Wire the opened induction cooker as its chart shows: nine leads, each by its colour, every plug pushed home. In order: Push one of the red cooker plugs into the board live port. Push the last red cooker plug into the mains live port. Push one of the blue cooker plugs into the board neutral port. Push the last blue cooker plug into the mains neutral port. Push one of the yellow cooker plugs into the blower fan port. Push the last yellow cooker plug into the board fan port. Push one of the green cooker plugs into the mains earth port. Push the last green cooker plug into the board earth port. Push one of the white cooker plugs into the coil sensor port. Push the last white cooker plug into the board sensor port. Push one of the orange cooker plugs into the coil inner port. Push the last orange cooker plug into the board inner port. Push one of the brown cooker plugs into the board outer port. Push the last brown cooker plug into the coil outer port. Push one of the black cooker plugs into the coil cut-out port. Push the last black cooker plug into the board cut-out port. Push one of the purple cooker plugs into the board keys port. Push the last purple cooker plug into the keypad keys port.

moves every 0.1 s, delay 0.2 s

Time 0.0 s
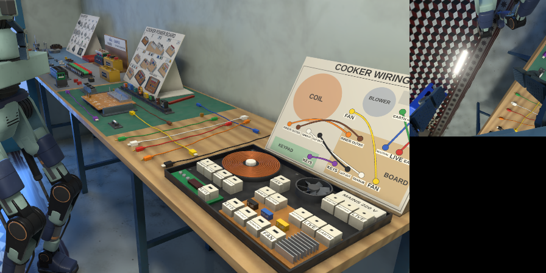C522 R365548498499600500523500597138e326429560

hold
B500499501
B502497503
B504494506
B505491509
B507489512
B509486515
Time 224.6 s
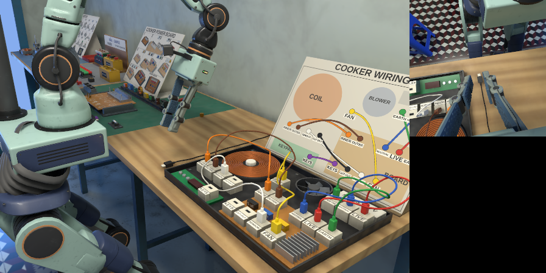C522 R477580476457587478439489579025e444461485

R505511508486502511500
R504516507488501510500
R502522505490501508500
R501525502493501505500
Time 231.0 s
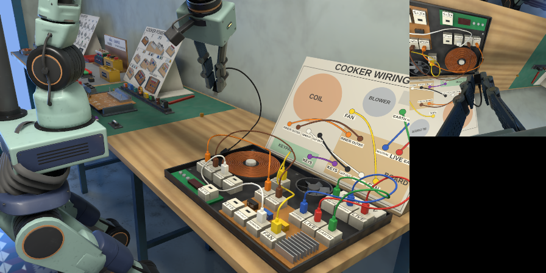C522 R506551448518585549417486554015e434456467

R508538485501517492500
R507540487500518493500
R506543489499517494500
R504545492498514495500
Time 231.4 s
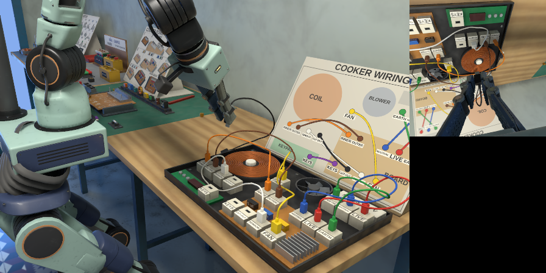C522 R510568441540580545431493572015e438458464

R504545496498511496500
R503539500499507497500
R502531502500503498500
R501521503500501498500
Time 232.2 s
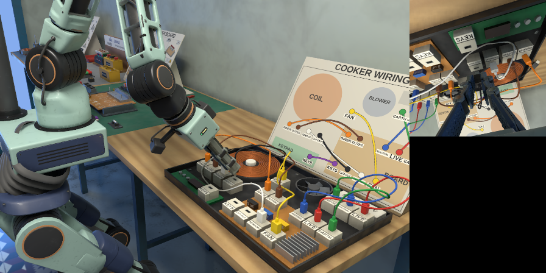C522 R512593440553576537445499583015e453466457

hold
hold
hold
hold
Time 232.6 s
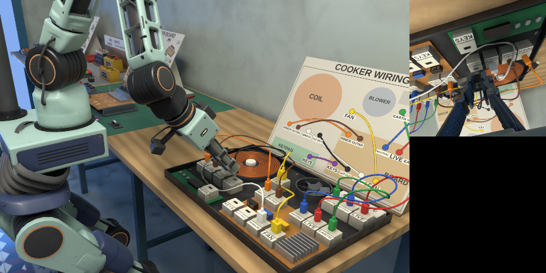C522 R512593440553577537445499583015e453466457

hold
hold
hold
hold
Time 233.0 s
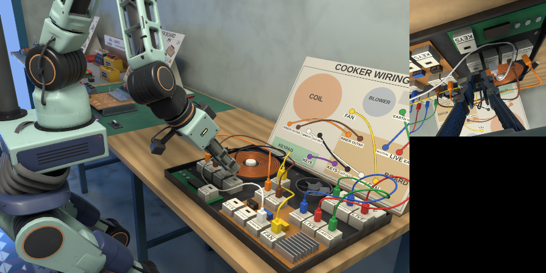C522 R512593440553576537445498583015e453466457

hold
hold
hold
hold
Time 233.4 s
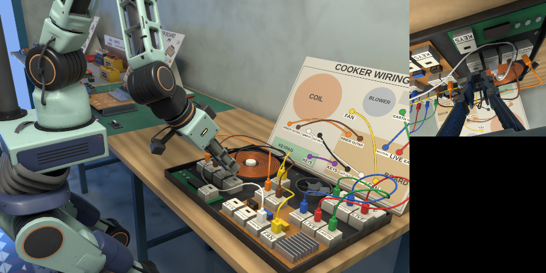C522 R512593440553576537445498583015e453466457

R501503500
R501506500
R501506500
R500504500499500499500
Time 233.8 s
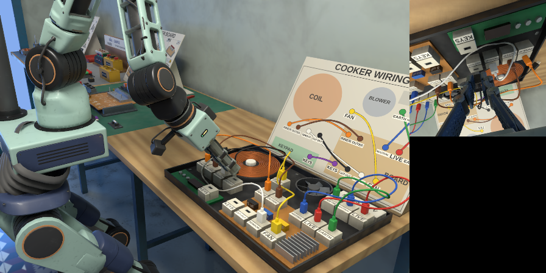C522 R512595440553577537444498583015e454467456

R500504500
R500505500
R500507499
R500509500
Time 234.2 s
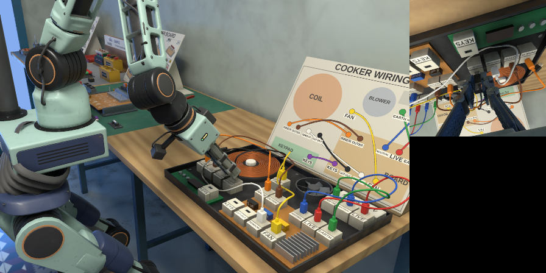C522 R512596440554576536444500583015e455467456

R500511500
R500512500
R501510500
hold
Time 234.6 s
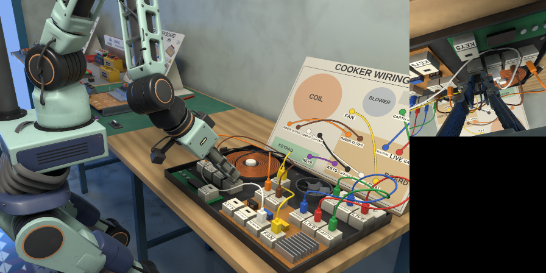C522 R512598440555575537444500583015e457469454

R500503500
R500499500
R500498500
R500498499500500501500
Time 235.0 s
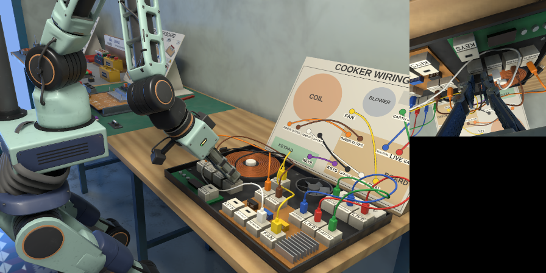C522 R512598440554576536444500583015e456469455

hold
hold
R499499499500500499510
hold
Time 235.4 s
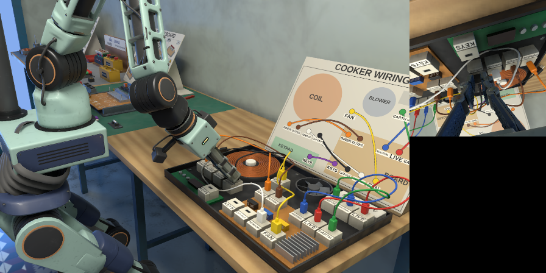C522 R512598440553577536444499583015e456468455

hold
R500500501
R499499500
R495492497501500499500
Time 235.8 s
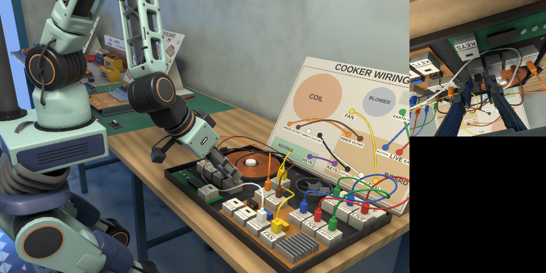C522 R512598440553576536444499583025e456468455

R489484493501501499500
R484475489499501501500
R481469488498500504500
R480461487498498504500
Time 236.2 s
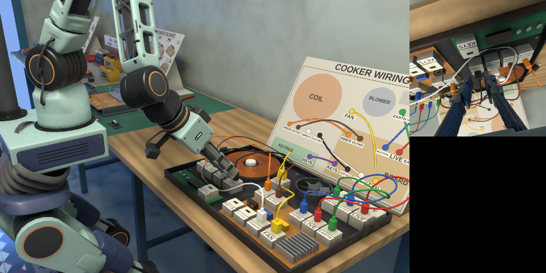C522 R508591437554576536445500584025e450464456

R480455488500496502500
R480452493502494500500
R479454499503493502500
R478463506501494508500
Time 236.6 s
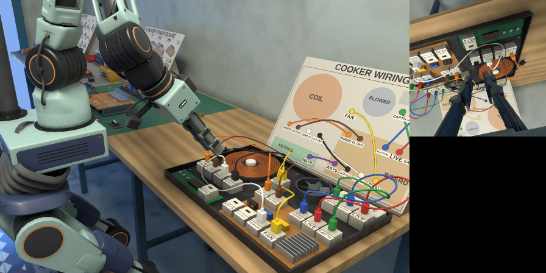C522 R499573432550578538441499581025e433457461

R476475512498496515500
R478484516496497518500
R480489517496497518500
R484492518495498518500
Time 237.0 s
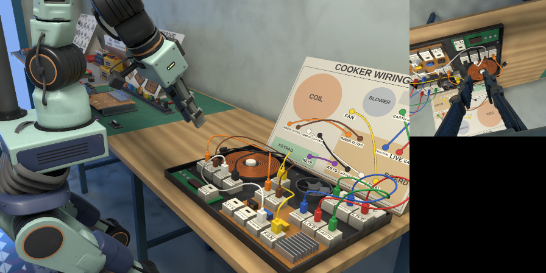C522 R489560436533586538437490577025e418453467

R488495520494500519500
R495497524494502518500
R502498527494504517500
R510500531494506516500
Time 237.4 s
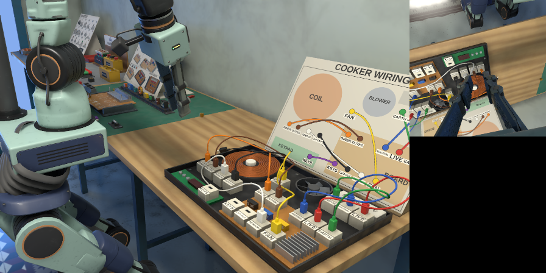C522 R484558445509595530442481579025e413453469

R517503534494508515500
R524505536494510514500
R529506538494512513500
R532508538494513512500
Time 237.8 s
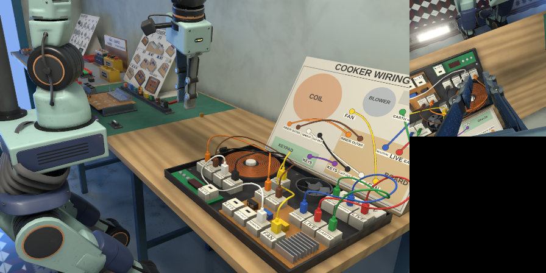C522 R491558459490597520456478587025e422454472

R533509538495513511500
R532510536496513511500
R531511535495513511500
R529513532495512512500
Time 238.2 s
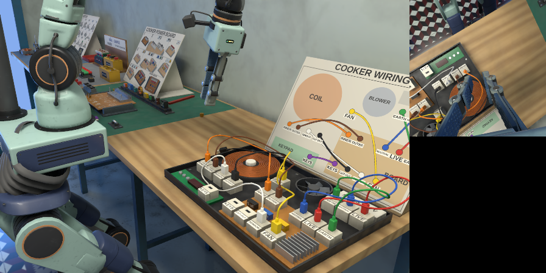C522 R505562475475596514478480595025e442459478

R525515529495512512500
R521517525495511513500
R517518521496510514500
R512522517495510515500
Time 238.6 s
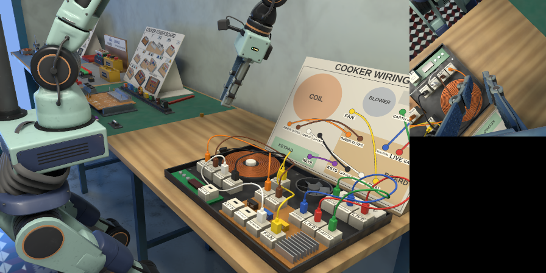C522 R516568488459591512498487599025e463471485

R508525513495509515500
R505530511496508514500
R503535509496507513500
R501535507497505509500
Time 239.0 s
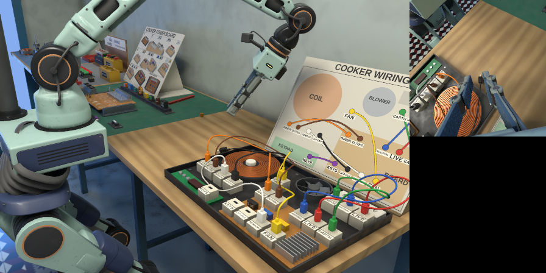C522 R520579494441580512514496599025e479489489

R499531505499503506500
R498523503500502503500
R499515501
R499507500
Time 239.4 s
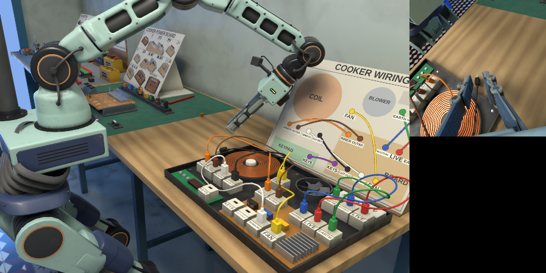C522 R520592497433573513519501598025e487501491

hold
R500500500
hold
R500500500500500499500
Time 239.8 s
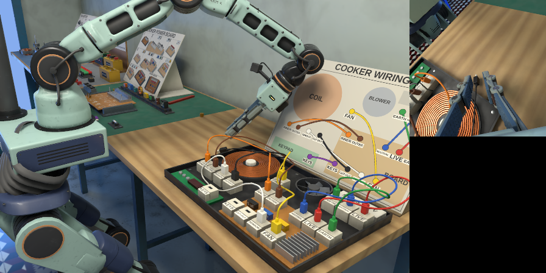C522 R519594497434574513520501598025e488501491

R498501499499502497500
R496502498499503495500
R494503497498504494500
R494505497498505493500
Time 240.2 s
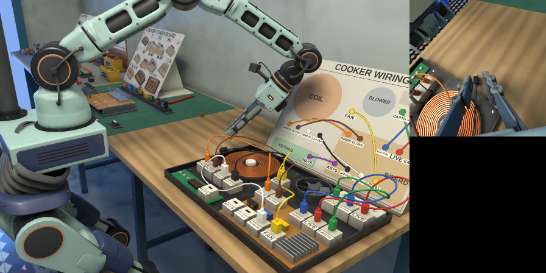C522 R518594496437576514522500598025e486498491

R494510497498505493500
R494514496498505493500e490487505
R496517497498504495500
R498517499499502496500
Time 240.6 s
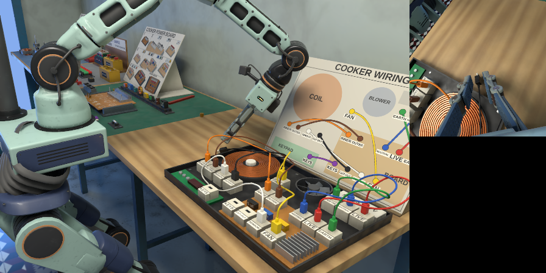C522 R516599495446583516529501596025e481491492

R499514499499501498500
R499509500
hold
hold
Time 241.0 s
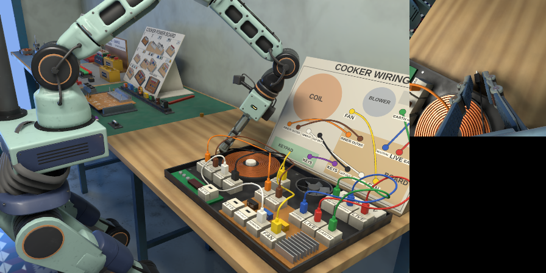C522 R515604495449585516531501595025e481491493

hold
R501501499500500500475
hold
hold
hold
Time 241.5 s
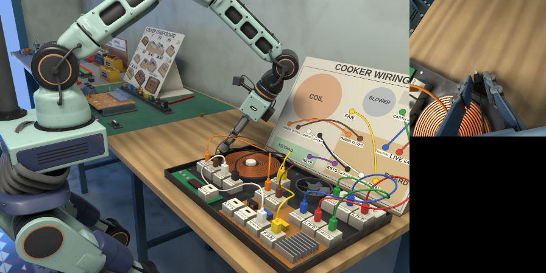C522 R515605495449585516532501595021e481492493

hold
hold
R500498500
R502490500500500499500
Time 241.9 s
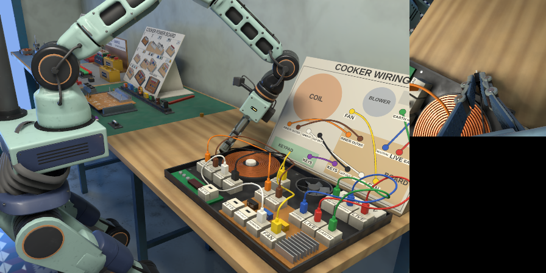C522 R515605494449585516531501595011e481492493

R505480501498501498500
R511471504495502495500
R517466507493503492500
R523464508490504489500
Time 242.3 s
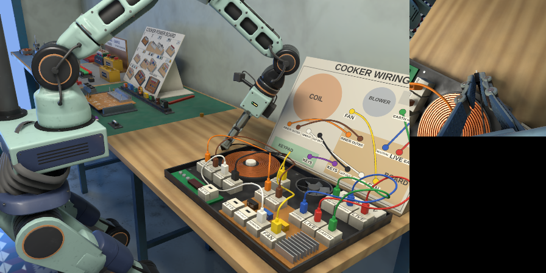C522 R516599495452586515533502595011e477487493

R525464507489505487500
R522462502489506486500
R516458495489507486500
R508454486490508486500
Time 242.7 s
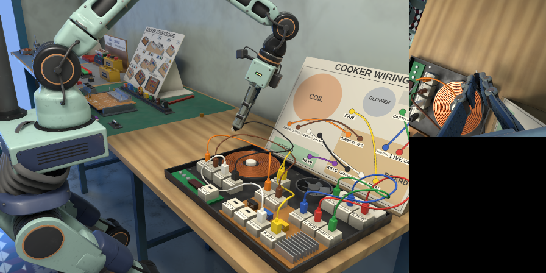C522 R526583498468595504540509591011e467478498

R501453480491509487500
R494455473491509489500
R488460468490508491500
R481469463490507494500
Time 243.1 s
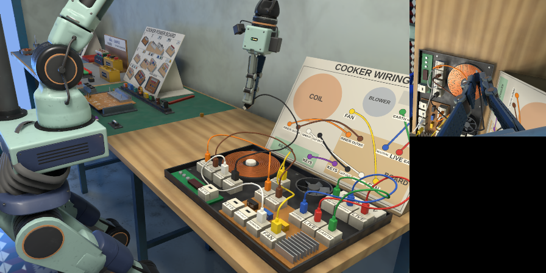C522 R529563491489599493553512584011e451466496

R474479458490506498500
R469490456490504502500
R467500457491503505500
R467508458492502506500
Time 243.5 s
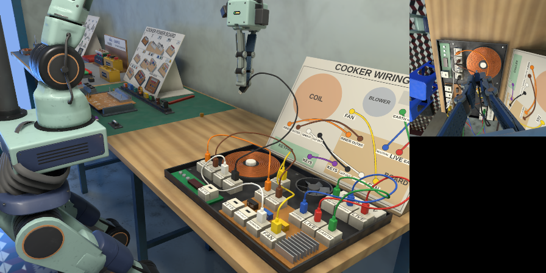C522 R520551474495598480562519576011e437459490

R468512457492501505500
R472516454493501501500
R479519453494502496500
R490521455494503490500
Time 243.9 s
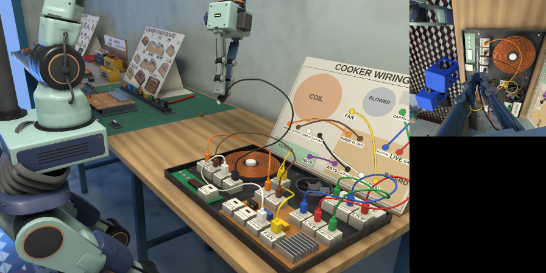C522 R506555455489594469562531572011e432456485

R500522459494503485500
R508521465494503483500
R513519470495504482500
R515518475495504481500
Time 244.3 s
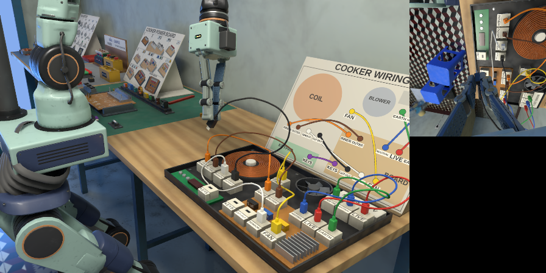C522 R503564436503592461570526566011e427455480

R515519476494505481500
R516523477494505481500
R516529478494505483500e539518540
R513535483496503488500e553529549
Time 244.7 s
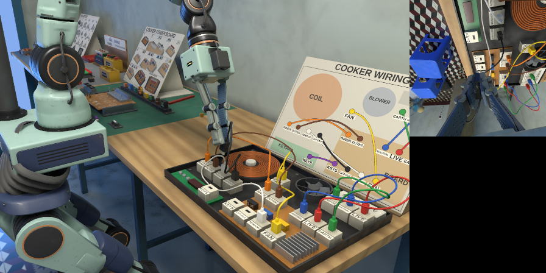C522 R509573425524585454580510560011e432456484

R511537487497502492500
R511532485
R512524484
R510513486
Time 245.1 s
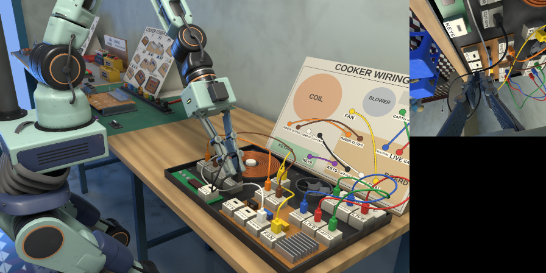C522 R514588418534578448583501555011e455470501

R506506490
R503502496
R501501498
hold
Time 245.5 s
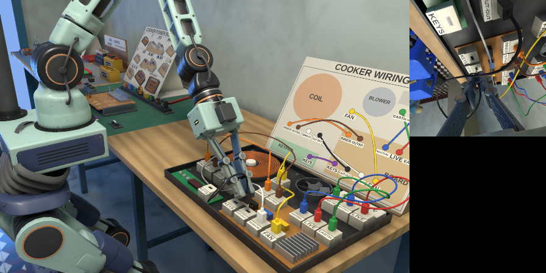C522 R518593413534578448583500555011e461473498

hold
R500502501
R501505502
R501506501
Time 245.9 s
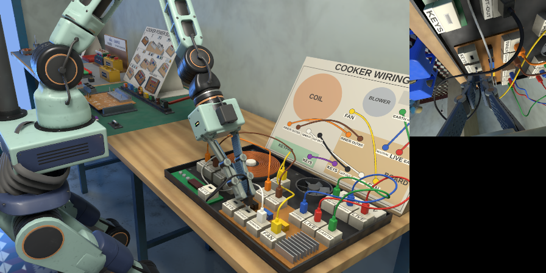C522 R518593412535578448583500556011e461473498

R501505500
R500504500
R500504500
R500506501
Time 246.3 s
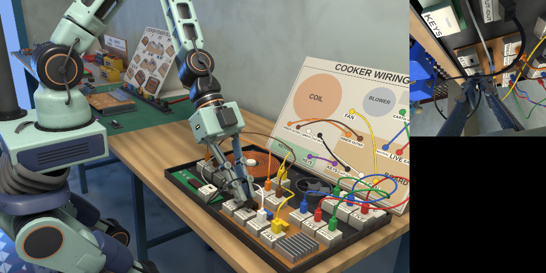C522 R518596413534578448583500555011e463475499

R500507501
hold
R500505501
hold
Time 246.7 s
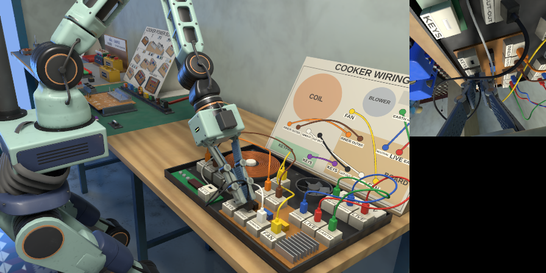C522 R518597413535578447583500555011e465477501

hold
R500509501502499501500
R500513501502499502500
hold
R500509502501500501500e506507503
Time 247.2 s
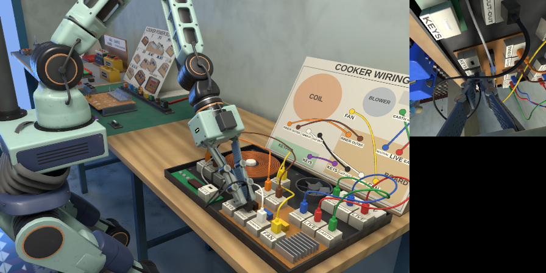C522 R518598412535578448583500556011e466478501

Re506507505
R500508501
R500504501
R500500501
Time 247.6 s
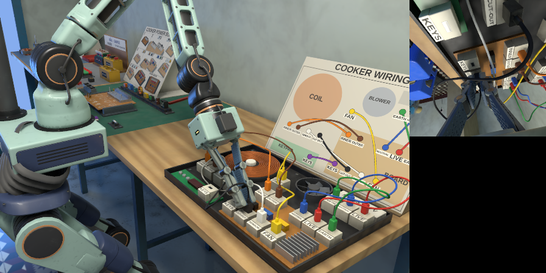C522 R518598413535577447583500555011e466479503

R500499501
hold
hold
R499499502500500500514
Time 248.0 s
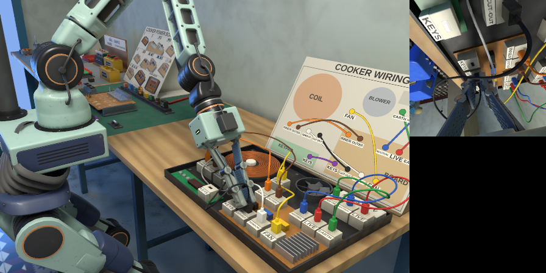C522 R518598412534578448583500556011e465477500

hold
hold
R500500499
hold
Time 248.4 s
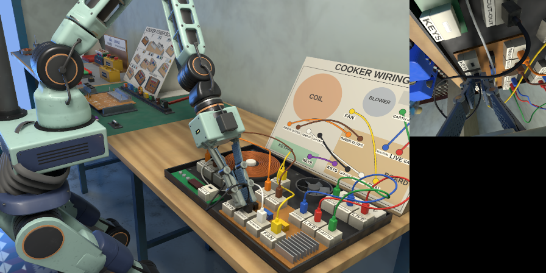C522 R518597413534578448583500556024e465477501

hold
R498495503
R495487508501501500500
R491478514502503501500
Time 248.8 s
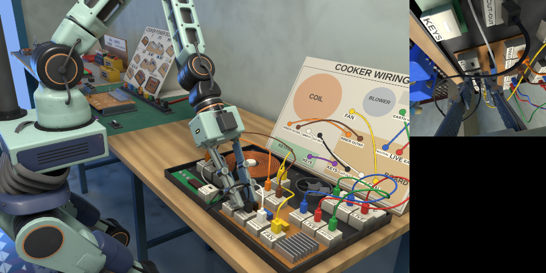C522 R518597413534578448583501556025e464476501

R487471518502506501500
R486463520502506501500
R487455520502504501500
R487455519503500503500
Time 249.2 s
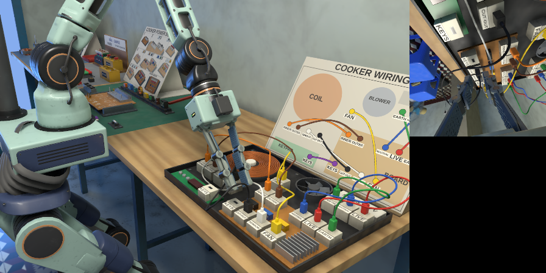C522 R514587419531580448586500551025e447464496

R487462520504493506500
R489473519505488508500
R490485519506486509500
R491494520505485511500
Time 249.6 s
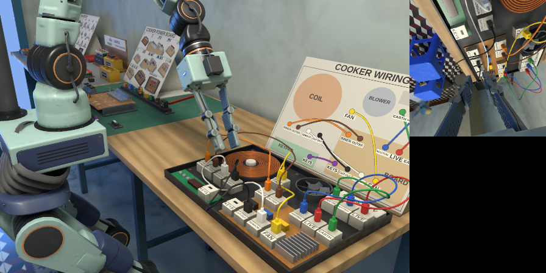C522 R508569428529584454583502555025e421453477

R492499521505485512500
R492501520504485511500
R492503519504485511500
R492504519503484512500
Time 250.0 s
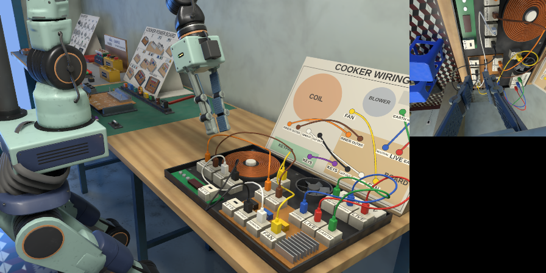C522 R504566437524591466568509573025e416453471

R492505520502485512500
R492505520501485512500
R491506520501485513500
R491506522501485512500
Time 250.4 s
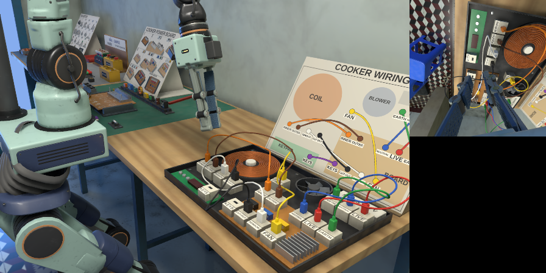C522 R501568445514595474547517586025e418453474

R490505523500485512500
R489505525499484512500
R488505527499484511500
R487504529499484510500
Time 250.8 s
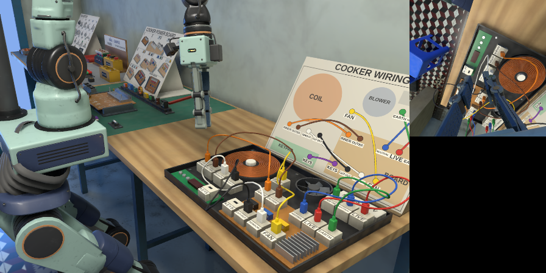C522 R496570454502597475523523595025e422454480

R486504531499484510500
R486504533499484511500
R485503534499484511500
R483502536499484510500
